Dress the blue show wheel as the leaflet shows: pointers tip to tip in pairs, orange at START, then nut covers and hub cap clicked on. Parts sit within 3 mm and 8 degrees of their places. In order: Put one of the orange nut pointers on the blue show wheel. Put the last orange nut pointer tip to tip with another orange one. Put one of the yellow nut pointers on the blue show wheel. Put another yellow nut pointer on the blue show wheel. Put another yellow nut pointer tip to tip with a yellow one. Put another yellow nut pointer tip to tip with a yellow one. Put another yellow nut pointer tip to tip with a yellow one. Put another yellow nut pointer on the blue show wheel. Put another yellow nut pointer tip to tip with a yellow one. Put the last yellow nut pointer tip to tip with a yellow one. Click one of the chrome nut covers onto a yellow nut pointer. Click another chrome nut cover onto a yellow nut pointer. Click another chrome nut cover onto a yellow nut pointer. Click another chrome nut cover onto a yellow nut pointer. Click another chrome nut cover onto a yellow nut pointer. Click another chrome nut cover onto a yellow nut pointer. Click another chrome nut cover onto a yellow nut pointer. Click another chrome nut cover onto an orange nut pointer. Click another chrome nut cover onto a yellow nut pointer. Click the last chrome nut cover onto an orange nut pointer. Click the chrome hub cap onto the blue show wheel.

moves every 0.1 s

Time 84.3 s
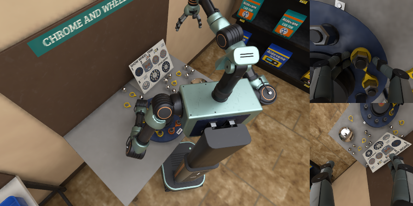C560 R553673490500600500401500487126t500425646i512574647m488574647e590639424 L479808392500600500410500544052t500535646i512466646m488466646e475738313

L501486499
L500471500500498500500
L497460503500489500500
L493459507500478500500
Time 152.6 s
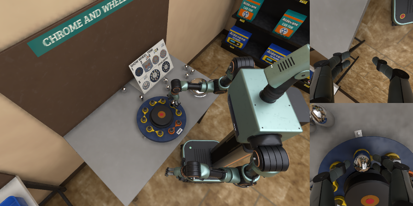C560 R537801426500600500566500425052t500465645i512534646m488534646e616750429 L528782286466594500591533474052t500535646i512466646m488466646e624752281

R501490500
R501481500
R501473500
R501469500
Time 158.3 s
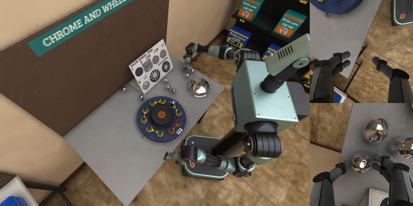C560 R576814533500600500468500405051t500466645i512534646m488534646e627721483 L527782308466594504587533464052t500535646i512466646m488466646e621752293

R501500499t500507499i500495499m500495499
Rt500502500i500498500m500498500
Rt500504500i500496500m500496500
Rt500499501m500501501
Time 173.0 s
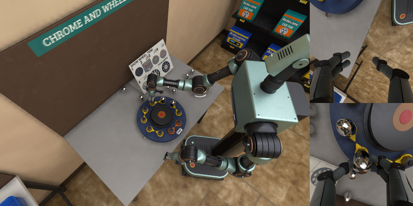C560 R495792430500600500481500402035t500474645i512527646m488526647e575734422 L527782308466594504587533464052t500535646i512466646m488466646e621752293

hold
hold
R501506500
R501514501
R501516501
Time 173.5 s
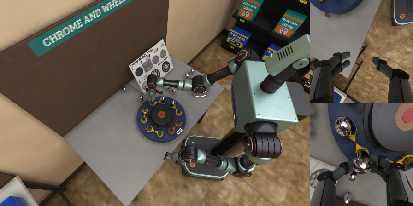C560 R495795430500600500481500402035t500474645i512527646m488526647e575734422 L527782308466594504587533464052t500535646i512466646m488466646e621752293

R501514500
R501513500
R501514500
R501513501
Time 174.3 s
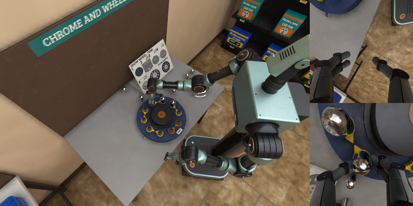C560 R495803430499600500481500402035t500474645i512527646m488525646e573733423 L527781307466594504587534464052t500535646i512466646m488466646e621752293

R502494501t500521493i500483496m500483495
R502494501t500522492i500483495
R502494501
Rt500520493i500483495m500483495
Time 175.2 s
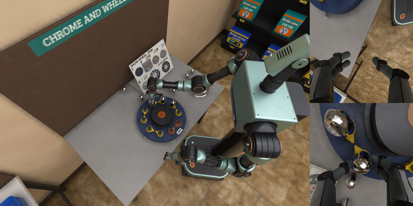C560 R495802430500600500481500402038t500473645i512528647m488527647e575734423 L527782308466594504587533464052t500535646i512466646m488466646e621752293

Rt500497500i500503500m500502500
Rt500496500i500503500m500503500
Rt500494500i500506500m500506500
Rt500495500i500504500m500506499
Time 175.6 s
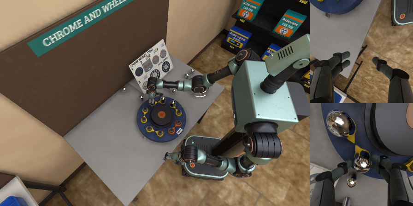C560 R496801430500600500481500402046t500468645i512532647m488531647e574734423 L527782308466594504587533464052t500535646i512466646m488466646e621752293

Rt500496500m500503500
Rm500501500
hold
R501498500
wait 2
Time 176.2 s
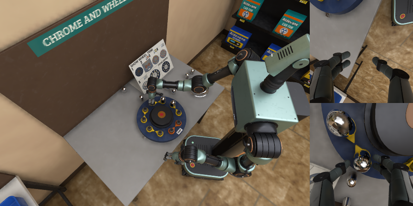C560 R495801430500600500481500402053t500465645i512535647m488535647e574734423 L527782308466594504587533464052t500535646i512466646m488466646e621752293

R501497500
R501489500
R502478500
R504463499
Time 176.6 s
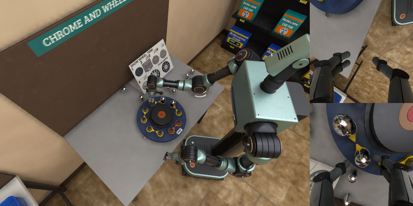C560 R496794430500600500481500402053t500465645i512535647m488535647e575734423 L527782308466594504587533464052t500535646i512466646m488466646e621752293

R508456499
R519464498
R529479496
R528491496
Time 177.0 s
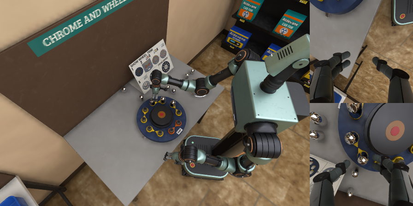C560 R504781429499600500481500402053t500465645i512535647m488535647e581739421 L527782308466594504587533464052t500535646i512466646m488466646e621752293

R521497498
R512500499
R504500500
hold
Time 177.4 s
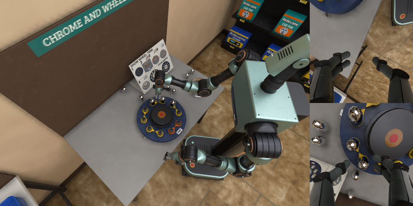C560 R508781429500600500481500402053t500465645i512535647m488535647e585741420 L527782308466594504587533464052t500535646i512466646m488466646e621752293

hold
B500499500
B504493500
B510481500
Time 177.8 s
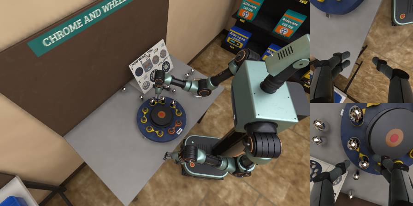C560 R507781430500600501481500402053t500465645i512535647m488535647e584741421 L526782309466594504587534464052t500535646i512466646m488466646e621752294

B517467500
B523456500
B527450499
B528448499
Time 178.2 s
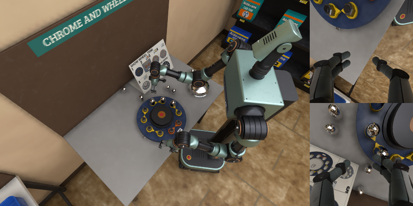C560 R499782452500600500480500402053t500465645i512535647m488535647e577741440 L518782331466594504587533464052t500535646i512466646m488466646e614752313

B526450500
B523456500
B518466500
B512478500
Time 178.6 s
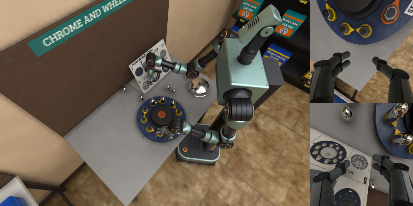C560 R492782470500600500481500402053t500465645i512535647m488535647e570741460 L511781349466594503587533464052t500535646i512466646m488466646e606752332

hold
hold
hold
hold
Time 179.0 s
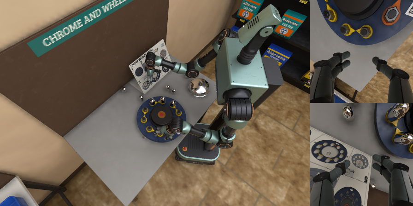C560 R492781469500600500481500402053t500465645i512535647m488535647e569742461 L511782348466594504587533464052t500535646i512466646m488466646e606752334

hold
hold
hold
hold
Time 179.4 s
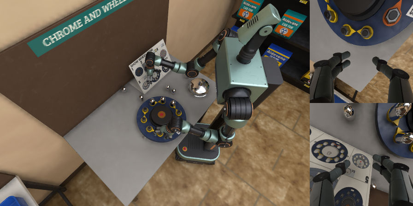C560 R492782471500600500481500402053t500465645i512535647m488535647e569741462 L510782350466594504587533464052t500535646i512466646m488466646e605752335

hold
hold
R501500500 L501500500
R501505501e499505500 L500505501e499506500
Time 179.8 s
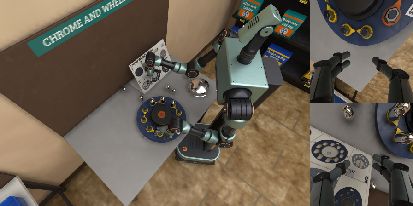C560 R492782470500600500481500402053t500465645i512535647m488535647e569741462 L511782349466594504587533464052t500535646i512466646m488466646e605752335

R500513501e499514500 L500513501e499515500
R501520500e499521500 L501520500e499521500
R501521500e499521500 L501521500e499522500
R501519499e499521500 L501519499e499521500
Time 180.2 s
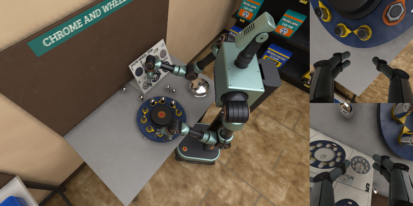C560 R492791470500600500481500402053t500465645i512535647m488535647e569749462 L511791349466594504587533464052t500535646i512466646m488466646e605760335

R501512500e499514500 L501512500e498515500
hold
hold
hold
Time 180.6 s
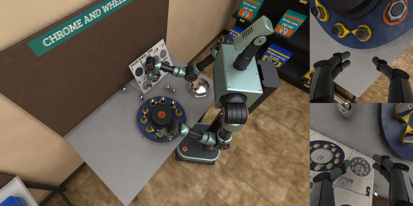C560 R492793470500600500481500402053t500465645i512535647m488535647e569753462 L511793349466594504587533464052t500535646i512466646m488466646e605763335

hold
hold
R504490500499504504500
R509478503498509508500
R518467513498512510500
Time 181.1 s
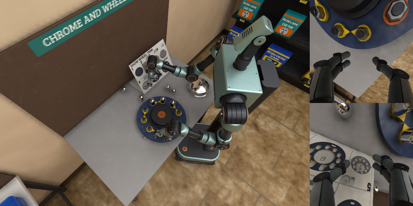C560 R493788471494600499474497403053t500465645i512535647m488535647e572754463 L510793349466594504587533464052t500535646i512466646m488466646e605763335

R525463525499512511500
R531472540500510508500
R534485550501506504500
R534493554503501501500
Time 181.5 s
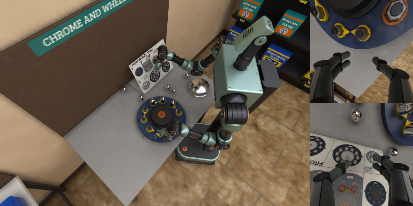C560 R505777486482598501461494408053t500465645i512535647m488535647e585757482 L511793349466594504587533464052t500535646i512466646m488466646e605763335

R535496555504498498500
R534496555504494495500
R532495553504490494500
R530494554503487493500
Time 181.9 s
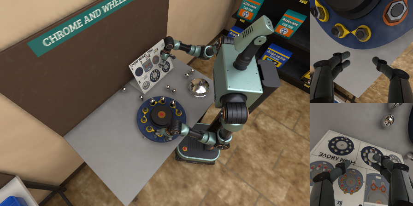C560 R519775510487599506469502405053t500465645i512535647m488535647e602744512 L511793349466594504587533464052t500535646i512466646m488466646e605763335

R528493554501485493500
R526492555499483493500
R525492555498483494500
R523493557497483496500
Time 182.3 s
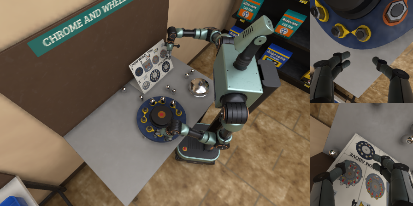C560 R531773534496600503493503400053t500465645i512535647m488535647e613718533 L511793350466594504587533464052t500535646i512466646m488466646e605763335

R520494558497484499500
R515500558497487502500
R510509558497490505500
R503526550498494508500
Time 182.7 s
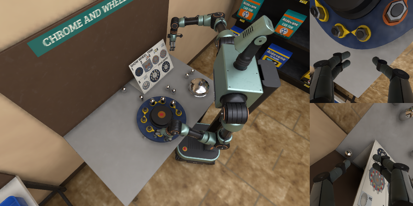C560 R537774559494600497513498401053t500465645i512535647m488535647e615698539 L511793349466594504587533464052t500535646i512466646m488466646e605763335

R496540539500499510500
R489545524501503510500
R485542513501506509500
R487532505501506507500
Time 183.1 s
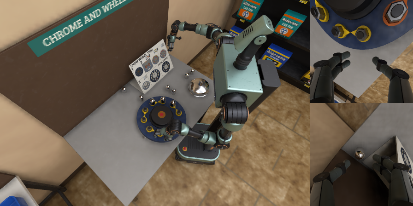C560 R533791572480598497510499401053t500465645i512535647m488535647e611719533 L511793350466594504587533464052t500535646i512466646m488466646e605763335

R492522501501504504500
R497511499501502502500
hold
hold
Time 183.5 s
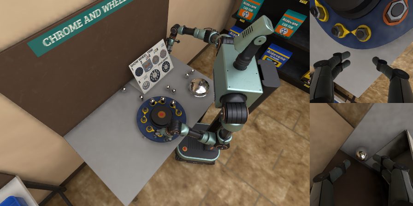C560 R531798573476597498507499400053t500465645i512535647m488535647e609724530 L511793349466594504587533464052t500535646i512466646m488466646e605763335

hold
hold
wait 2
R500498498
R500498497
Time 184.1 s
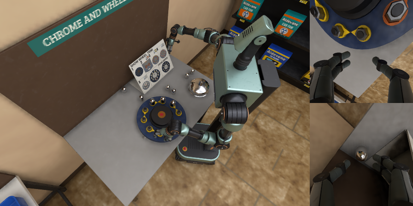C560 R531798573476597498507500400053t500465645i512535647m488535647e609724530 L511793350466594504587533464052t500535646i512466646m488466646e605763335

hold
hold
hold
R502502501500493506500
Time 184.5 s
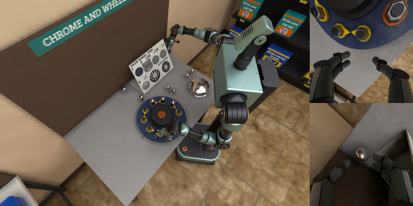C560 R530798572475597498508500400053t500465645i512535647m488535647e609724530 L511793350466594504587533464052t500535646i512466646m488466646e605763335

R502508503499488510500
R500516502499490508500
R494522499500496504500
R491527497
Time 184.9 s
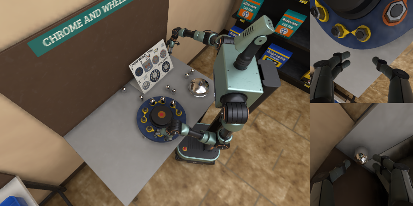C560 R529806573466594493519500402053t500465645i512535647m488535647e608727528 L511793350466594504587533464052t500535646i512466646m488466646e605763335

R490527497
R492521497
R495513497t500504500i500495500m500496500
R499505499t500508500i500492500m500492500
